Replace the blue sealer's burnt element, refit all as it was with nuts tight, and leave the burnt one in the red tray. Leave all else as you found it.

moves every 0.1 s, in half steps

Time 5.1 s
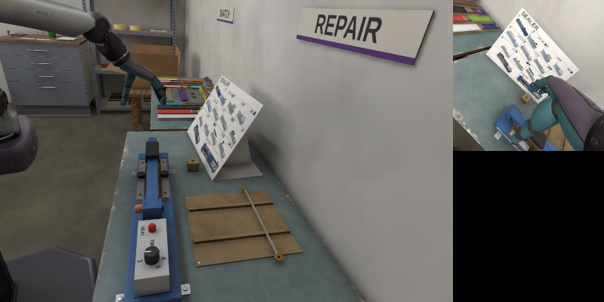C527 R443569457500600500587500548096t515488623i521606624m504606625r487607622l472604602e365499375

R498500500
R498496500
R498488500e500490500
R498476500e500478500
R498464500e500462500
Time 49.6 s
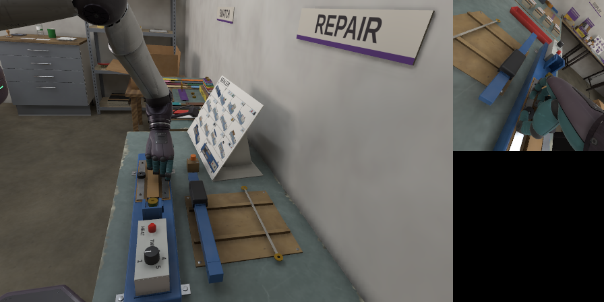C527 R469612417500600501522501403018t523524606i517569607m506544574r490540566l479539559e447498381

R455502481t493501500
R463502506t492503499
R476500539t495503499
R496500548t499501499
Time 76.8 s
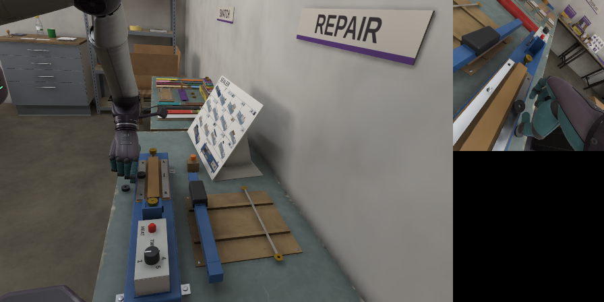C527 R446613412500600500522500403017t516524607i517569608m506544574r490540566l479539559e446495382

R505500541t500501499
R526498516t502500500
R538498504
R545498507
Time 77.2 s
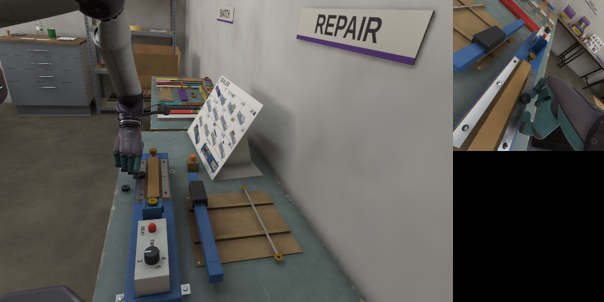C527 R447612417500600499522500403018t516525606i517571608m506544574r490540566l479539559e446496385

R544500517i501496499
R534500501
R525500468i501494499
R511498445i500499500
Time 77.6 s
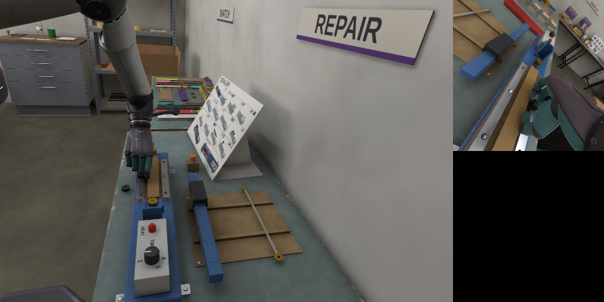C527 R455613418500600500522500403016t517525606i517568607m506544574r490540566l479539559e446497385

R493498456
R473498479e502500486
R459500493
R453500488
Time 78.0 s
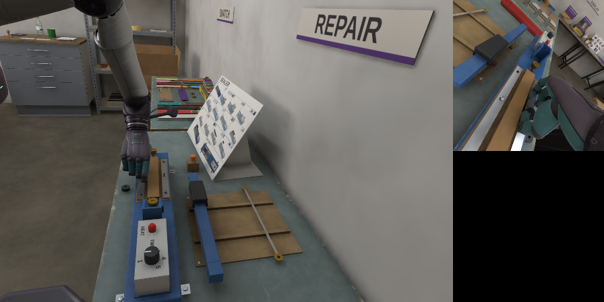C527 R453612413500600500522500403017t521524606i517568608m506544574r490540566l479539559e446495381

R451502480
R457502491t493503499
R468502525t494503498
R486500546t497503498
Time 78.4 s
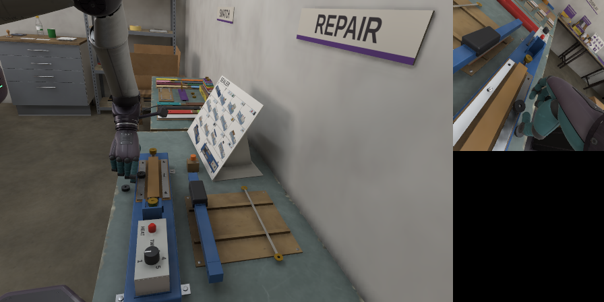C527 R446612412500600500522500403016t516525606i517568608m506544574r490540566l479539559e446495382

R506500539t501500500
R526500516
R538498504
R545498507i500499500
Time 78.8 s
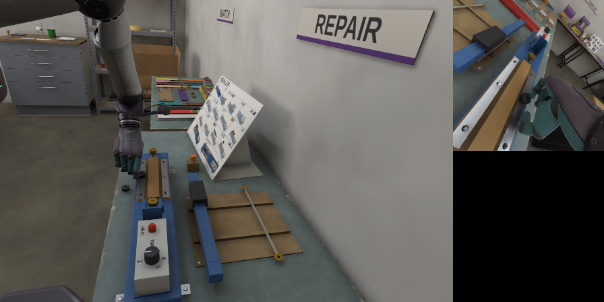C527 R448612417500600500522500402018t517525606i517572608m506544574r490540566l479539559e446497385

R544500517
R534500503i501496499
R525500468i501495499
R513498447i500497499
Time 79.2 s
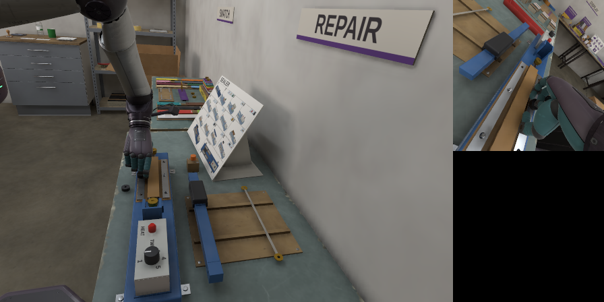C527 R454613419499600500522500403017t517525606i517570608m506544574r490540566l479539559e446497385

R499498455i500499500
R473498479i500501500
R459498491
R451500488
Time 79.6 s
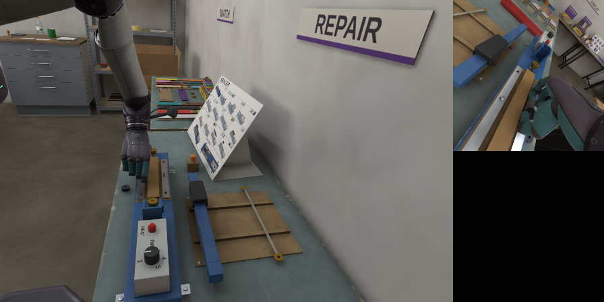C527 R453612413500600500522500403017t521524607i517569608m506544574r490540566l479539559e446495381

R453500478
R457502491t493503499
R468502525t494503498e500516522
R484500546t497503498
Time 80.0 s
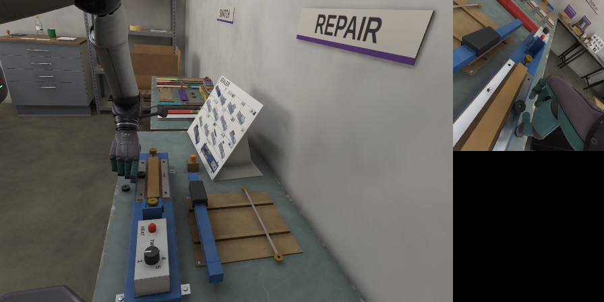C527 R446612412500600500522500403017t516525606i517569608m506544574r490540566l479539559e446495382

R506500539t501501500
R526498516t502500500
R538498504
R545498507t501499500
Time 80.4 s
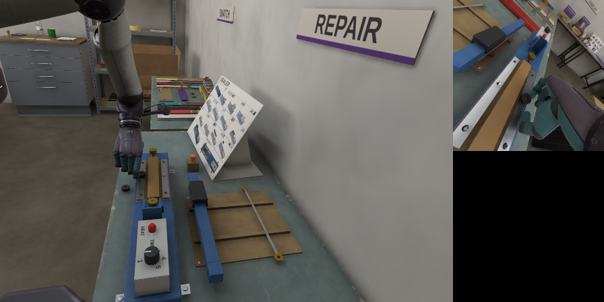C527 R448612417500600500522500402018t517525606i517572608m506544574r490540566l479539559e446497385

R544500517
R534500503i501496499
R525500468i501495499
R511498445i500499500
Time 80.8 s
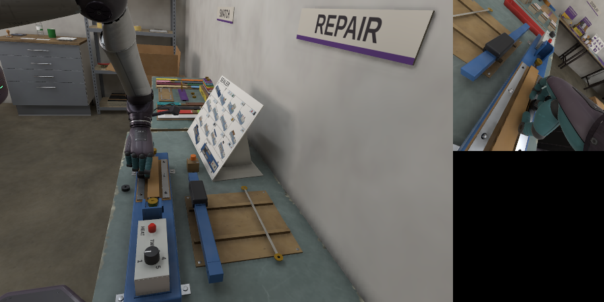C527 R455613418500600500522500403017t517524606i517569607m506544574r490540566l479539559e446497384

R493498456
R473498479
R459498493
R453500488
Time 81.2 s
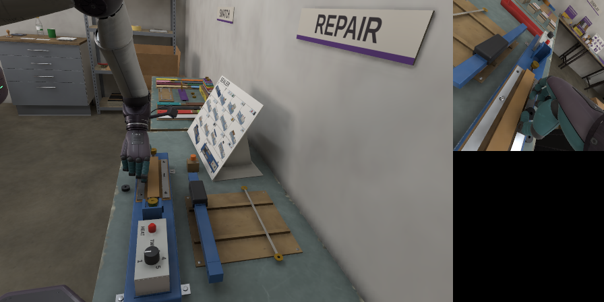C527 R453612413500600500522500403018t521524606i517569608m506544574r490540566l479539559e446495381

R453502478t496501500
R459502491t493503499
R468500525t494504499
R484500546
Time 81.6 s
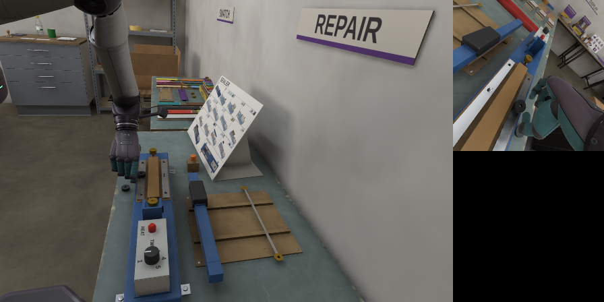C527 R446612412500600500522500403017t516525606i517569608m506544574r490540566l479539559e446495382

R504500539t501501500
R526500516t502499500
R538498504
R537498498
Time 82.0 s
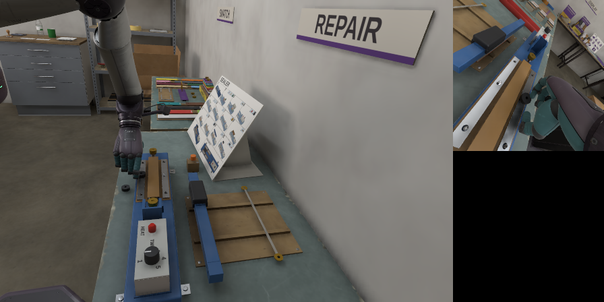C527 R448612417500600500522500402018t517525606i516572608m506544574r490540566l479539559e446496385

R520500487e503502482
R501500482i500496499
R493498483i500496499
Ri500499499
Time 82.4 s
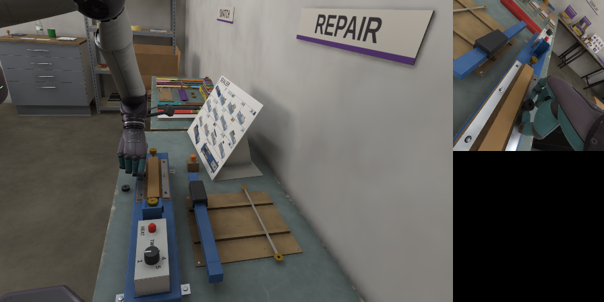C527 R451613416500600500522500403017t517525606i517569608m506544574r490540566l479539559e446496383

hold
Ri500501500
R498500498
R496500499
R489500506
R484498514
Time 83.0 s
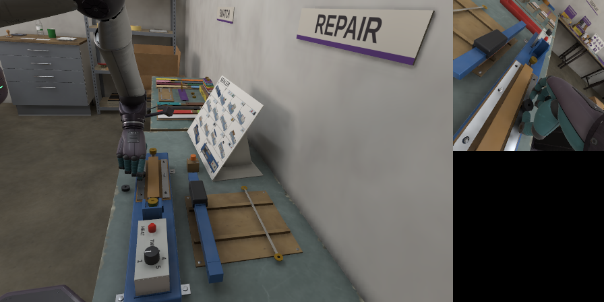C527 R450613415500600500522500403017t517525606i517569607m506544574r490540566l479539559e446496383

R497498516
R518498515
R532500517
R536500516i500497500
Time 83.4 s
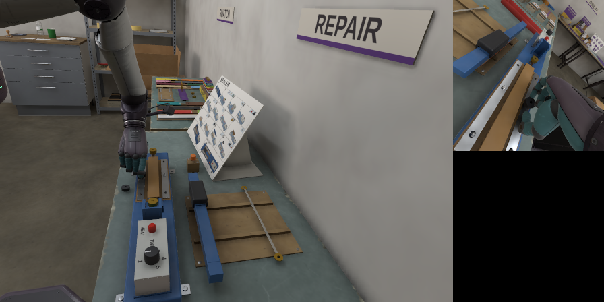C527 R452612418500600500522500403018t517525606i517572608m506544574r490540566l479539559e446497385

R531500487i500496499
R522498453i500496499
R508498449i500498500
R483498467
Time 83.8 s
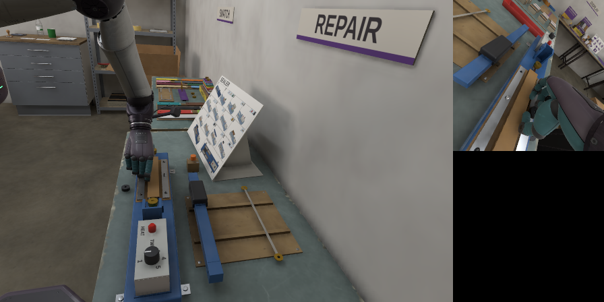C527 R456613415500600500522500403017t517524606i517568607m506544574r490540566l479539559e446496381

R463498488i500501500
R455498493
R452500484
R455500481t494502499
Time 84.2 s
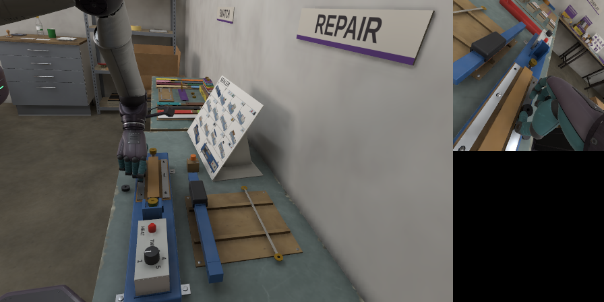C527 R450612413500600500522500403019t522522608i517569608m506544574r490540566l479539559e446495381

R463500506t493504498
R476500539t495504498
R496500548t499502499e501522529
R516500529t501500500e502516511
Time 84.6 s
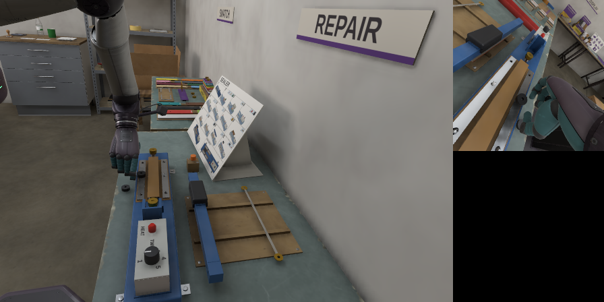C527 R446612416500600500523500403016t515526606i517569608m506544574r490540566l479539559e446496385

R533500507t502499501e503510496
R542498503
R544498513
R538500514i501496500
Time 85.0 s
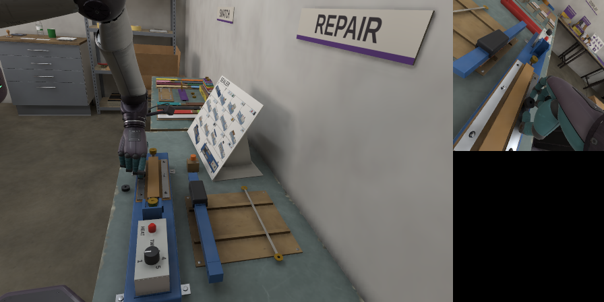C527 R452612418500600500522500402018t517525607i517572608m506544574r490540566l479539559e446497384

R529500486
R520500451
R502498448
R483498467i499501500
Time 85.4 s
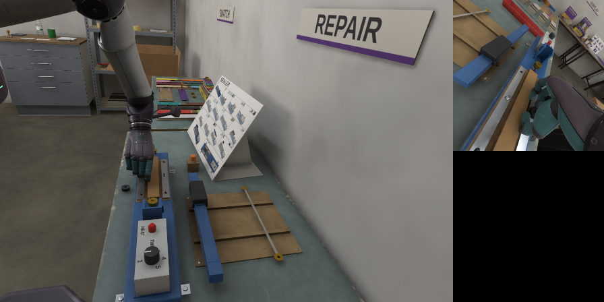C527 R456613413500600500522500403016t517525607i518568608m506544574r490540566l479539559e446496381

R463498490
R455498493
R452500484t497501499
R455500479t494502499
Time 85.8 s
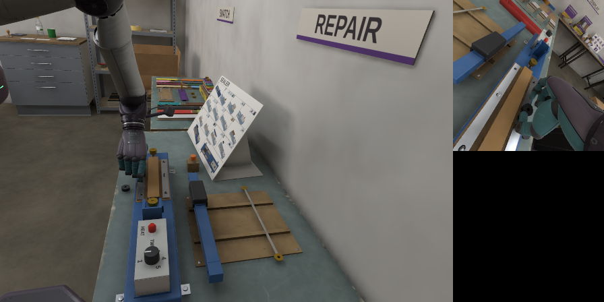C527 R450612413500600500522500403019t521522608i517569608m506544574r490540566l479539559e446495381

R465502504t494503498
R477500539t496503498
R494500548t499501499
R514500529t501500500
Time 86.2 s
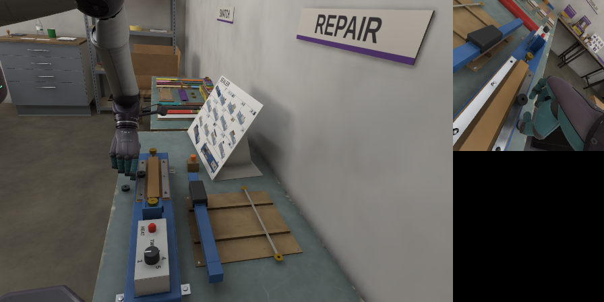C527 R446612416500600500522500403016t515525606i517569608m506544574r490540566l479539559e446496385

R533500507
R542498505
R544498513t501500500
R538498514i501496498
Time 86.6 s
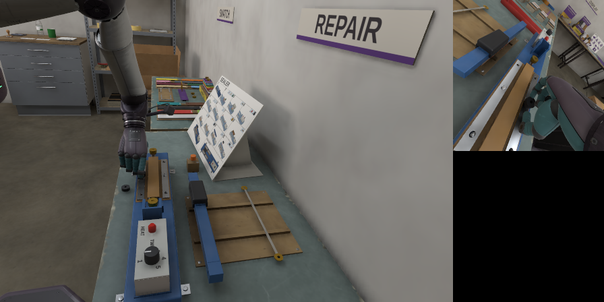C527 R452612418500600500522500402018t516525606i516572609m506544574r490540566l479539559e446497385

R529498484i501495498
R520498451e502492460
R502498448i500500501e502492460
R483498469i500501501
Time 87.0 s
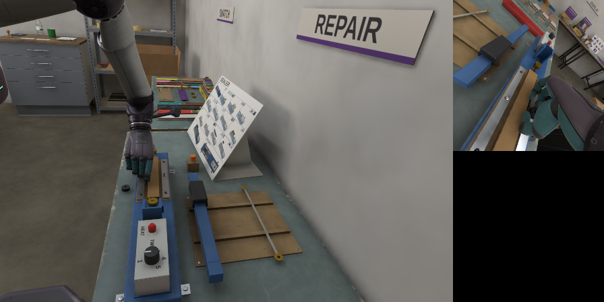C527 R456612413500600500522500403016t517525606i517568607m506544574r490540566l479539559e446496381

R465498490
R455500493
R452500484t497500500
R453502480t494501500
